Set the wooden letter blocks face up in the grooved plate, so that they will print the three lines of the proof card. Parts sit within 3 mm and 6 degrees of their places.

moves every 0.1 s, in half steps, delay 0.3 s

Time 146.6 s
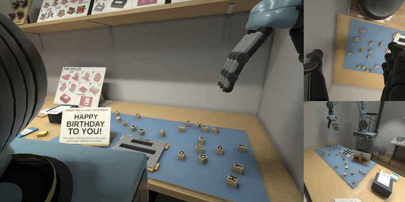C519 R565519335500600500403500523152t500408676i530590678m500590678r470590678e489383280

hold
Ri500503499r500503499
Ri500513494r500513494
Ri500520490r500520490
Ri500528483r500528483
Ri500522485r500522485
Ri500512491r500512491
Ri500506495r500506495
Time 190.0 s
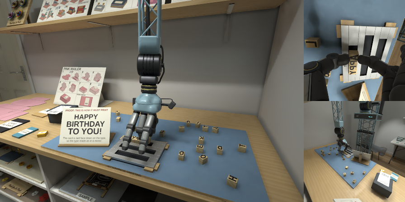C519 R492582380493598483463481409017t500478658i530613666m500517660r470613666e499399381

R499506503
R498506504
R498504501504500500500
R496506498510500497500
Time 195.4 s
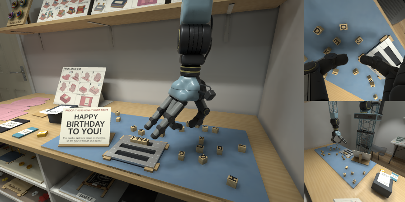C519 R528564364496600500404496471026t500474658i530624658m500523660r470624658e531379354

R545500454500544504500e543500459
R543498450500542504500e547500452
R535498457502538503500e539498459
R530500460502536503500e535500461
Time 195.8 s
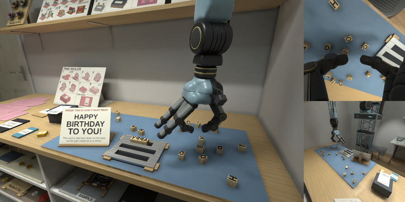C519 R538564355494600503400494502026t500474658i530624658m500523660r470624658e539379347

R528500461500534504500e532500463
R525500460500532504500e529500462
R522498462500530504500e527498463
R519498464500528504500e526500464
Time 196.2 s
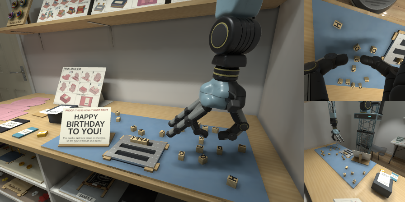C519 R544564347493600506403492525026t500474658i530624658m500523660r470624658e547379339

R518498467500526504500e523498468
R515500470498524504500e521500472
R512500472498522504500
R509500476499518503500e515500478
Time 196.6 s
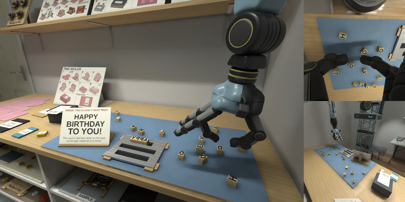C519 R549563340491599507411489544026t500474658i530624658m500523660r470624658e552379332

R508498477501516502500e511500482
R506498483499512503500e508500486
R504498486499510503500e508500486
R502500492501506502500
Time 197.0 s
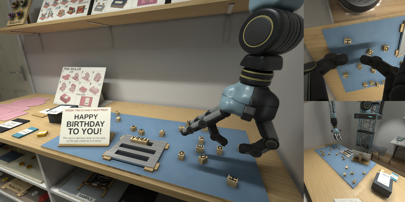C519 R551563335490599508419487557026t500474658i530624658m500523660r470624658e555379327

R501500495500504500500
hold
hold
hold
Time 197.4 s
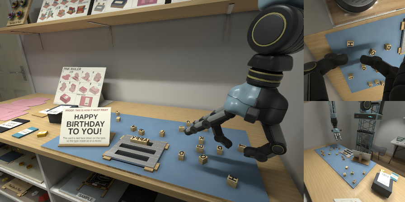C519 R552563332489599509423486562026t500474658i530624658m500523660r470624658e556379325

R498508501
R498520501501500502500
R498536501
R502548499
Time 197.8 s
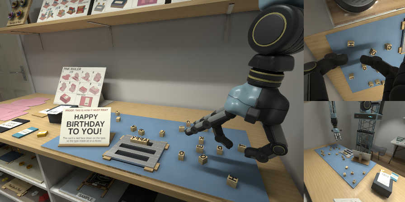C519 R552564332489599509423486562026t500474658i530624658m500523660r470624658e556380326

R500554500
R500554500
R500542500
R502528499
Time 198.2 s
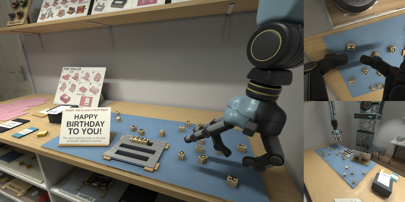C519 R552574332488599509423485562026t500474658i530624658m500523660r470624658e557389332

R500512500
hold
hold
R502518499499500498500
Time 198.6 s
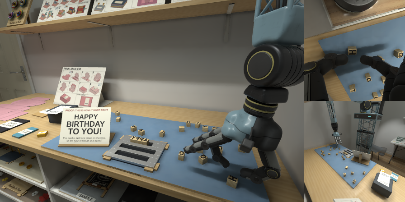C519 R552579332488599509423485562026t500474658i530624658m500523660r470624658e557396337

R503536501
R501540502499500498500
R500526500t500502500m500498500
R499512498t500505500m500495500
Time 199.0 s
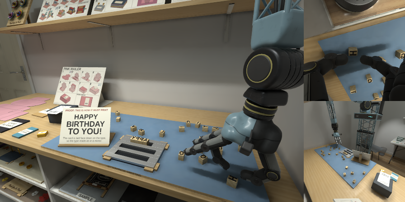C519 R552583332489599509423486563026t500474658i530624658m500523660r470624658e557400339

Rt500505500m500495500
Rt500504500m500495500
Rt500503500m500496500
Rt500499500m500498499
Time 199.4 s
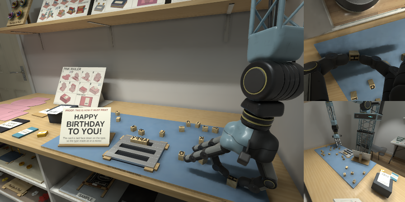C519 R552586332490599509423486563019t500477658i530624658m500519660r470624658e556403342

Rt500499499i500498502m500497498r500498502
Ri500496503r500496503
Rt500502499i500496504m500497499r500496504
Ri500497503r500497503
Ri500495504r500495504
R500498500i500498502r500498502
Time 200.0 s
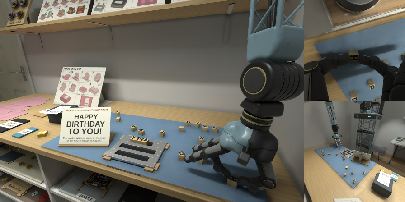C519 R552586332490599509423487563017t500477658i530620661m500518660r470620661e556403343

R500484500
R498470504500498500500
R485456513500484500500
R466452529501468502500
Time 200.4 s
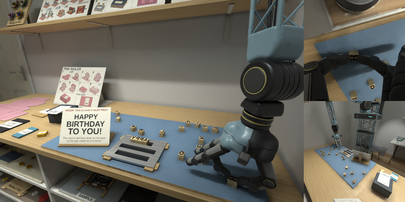C519 R552585332490599509423487563017t500478658i530616665m500517660r470616665e556402342

R442466552501444502500
R422486565499426503500
R410500577499416503500
R412502576499414503500
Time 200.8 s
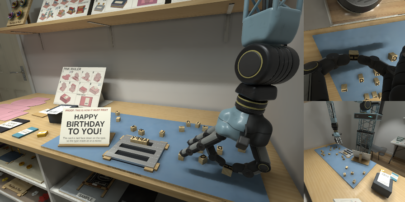C519 R546577337488599507412486545017t500478658i530617664m500517660r470617664e550393344

R420500566501424502500
R432500555501436502500e414500570
R439500551499444503500e398502575
R441500550498446501500e384504576
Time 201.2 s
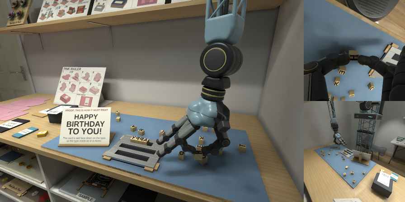C519 R528577352485599498402485488017t500478658i530617664m500517660r470617664e536393358

R441500550498446501500e380504572
R441500550498444501500
R438500552498440501500
R435502556500438500500
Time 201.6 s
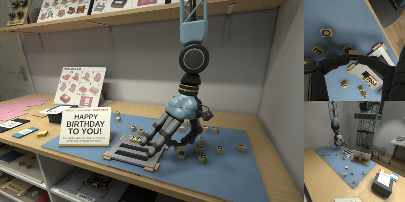C519 R516577362486599492414483451017t500478658i530617664m500517660r470617664e514394373

R433502557500438500500
R441510550498444501500
R453520539498454501500
R472524523500472500500
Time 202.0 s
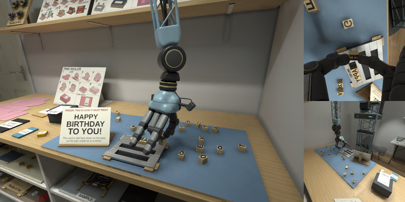C519 R503577374490598486443483419017t500478658i530617664m500517660r470617664e489395383

R490518510
R498510501
R500504500
hold
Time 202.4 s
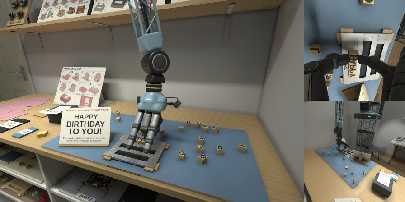C519 R497581379493598483463482409017t500478658i530617664m500517660r470617664e477400387

hold
hold
R496500500
R492500502500498500500
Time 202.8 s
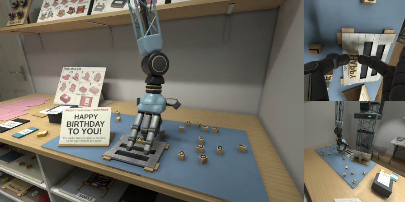C519 R497581379493598483463482409017t500478658i530617664m500517660r470617664e478400387

R490500503
R492504502
R497506502
R501506502
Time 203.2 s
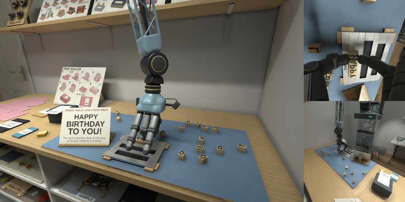C519 R495581379493598483464482409017t500478658i530617664m500517660r470617664e476400387

R502506503
R500506500506500499500
R498508497511500496500
R503498501498500501500e488504503
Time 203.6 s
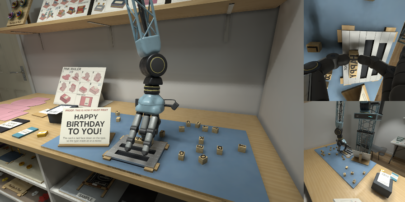C519 R495583380493598483463482409017t500478658i530617664m500518660r470617664e476402387

Re450510510
hold
R497500499
hold
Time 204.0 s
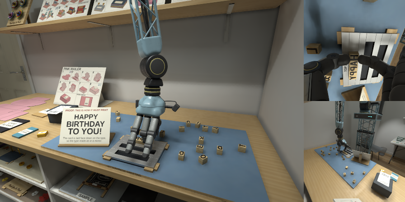C519 R495583380493598484464482409017t500478658i530617664m500518660r470617664e477401387

hold
R497494502
R502490499
R507488496
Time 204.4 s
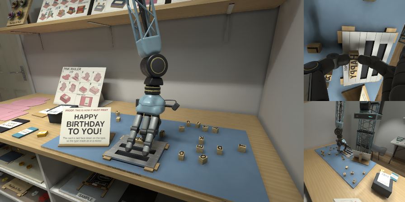C519 R495583380493598484464482409017t500478658i530617664m500518660r470617664e476402387

R509492492498500501500
hold
hold
hold
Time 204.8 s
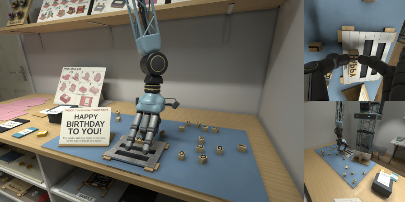C519 R496581379493598483464482409016t500478658i530617664m500518660r470617664e476400387

R498502501499500498500
R494502501497500495500
R492504502
R492506502
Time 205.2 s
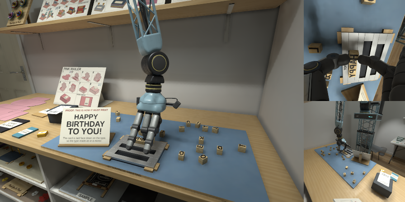C519 R496581379493598483464481409016t500478658i530617664m500518660r470617664e475400387

R501508502
R504506502
R501506502503498498500
R497506499511498496500
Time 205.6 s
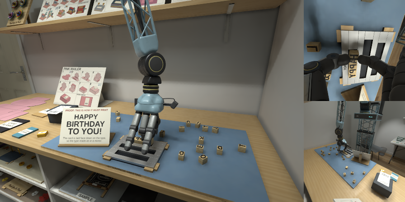C519 R495582379495598482463481409016t500478658i530617664m500518660r470617664e471402388

R498508492515500494500
R502508492515500494500
R500506496513500495500
R501500502497500502500e478506506
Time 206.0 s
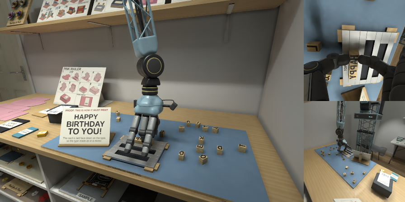C519 R495583379498599487463488408017t500478657i530617664m500518660r470617664e480400386

Re428506519
hold
hold
hold
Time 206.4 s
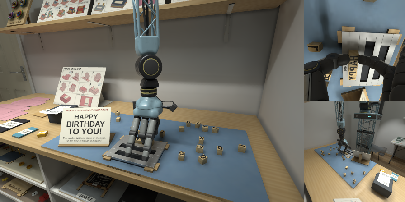C519 R495583379498599490464490407017t500478657i530617664m500518660r470617664e485399385

hold
R497490502502500499500
R498476501
R502464499
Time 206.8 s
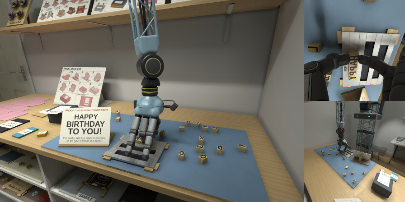C519 R495583379498599488463489408017t500478657i530617664m500518660r470617664e483400385

R504462500501500502500
R521474509504500507500
R547488517508500514500
R570500525510500522500e625502465
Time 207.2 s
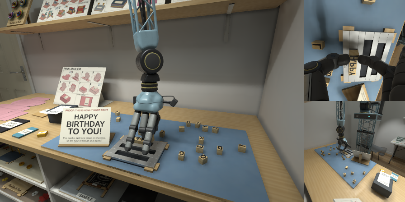C519 R495577379498599490463490408017t500478658i530617664m500518660r470617664e483394383

R579502529513500527500e620510464
R578508531516500528500e607524469
R572524528514498524500e598542474
R559538522511500519500e587552478
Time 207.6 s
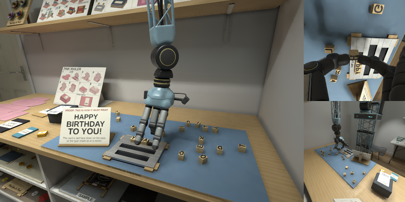C519 R507576384485599496465491407016t500478658i530617664m500518660r470617664e503393378

R532540512507500512500e559548487
R510530506
R500520500
R499516498
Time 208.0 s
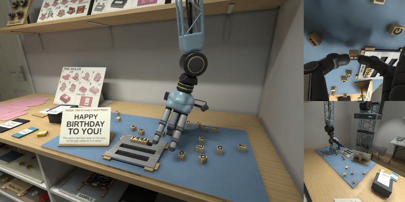C519 R518582389472596503466493406016t500478658i530617664m500518660r470617664e518402374

hold
R501504502
hold
hold
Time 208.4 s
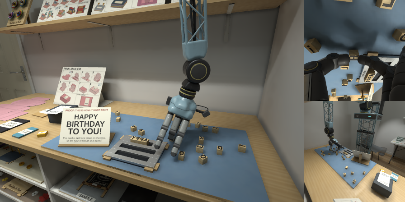C519 R518585389472596503466493406016t500478658i530617664m500518660r470617664e520405374

hold
Ri500501499m500498499r500501499
Rt500501500i500501500m500499500r500501500
R500502500t500499500m500501500
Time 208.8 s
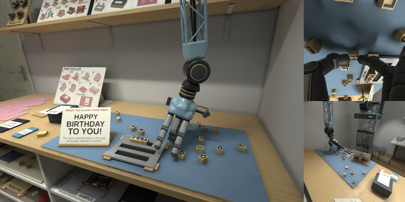C519 R518586389472596504466494406017t500478658i530616664m500518660r470616664e520406374

Rr500501499
Rt500498500i500501500m500502500
Rt500497500i500501499m500504500r500502499
Rt500496500i500504497m500505500r500504496
R500498500t500498500i500505496r500505496
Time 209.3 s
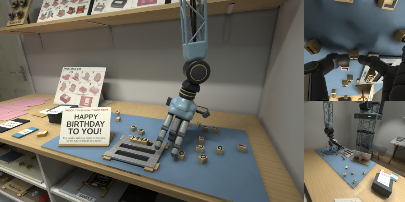C519 R518586389472596504466494406019t500477658i530618663m500519660r470617663e520406374

R500488500i500508493r500505496
R500478500499500498500r500505496
R498470501495500491500r500504496
R496468500489500485500
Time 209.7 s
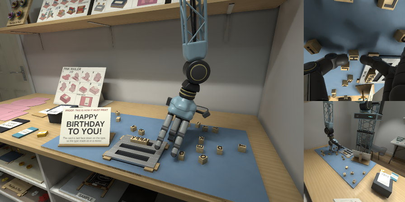C519 R518585389472596503466494406026t500474658i530621660m500523660r470620661e520405374

R495478503485500478500i500501499r500503498e396478539
R498490504482498473500r500503497e380492544
R498500501481498474500r500503497e380508544
R497500502485500478500
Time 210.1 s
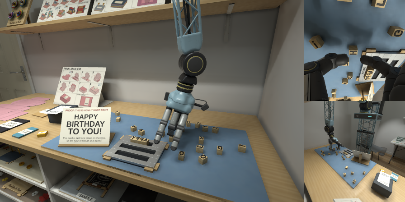C519 R518579389480598498465491407026t500474658i530624657m500523660r470621660e507399378

R499500503489500485500
hold
hold
hold
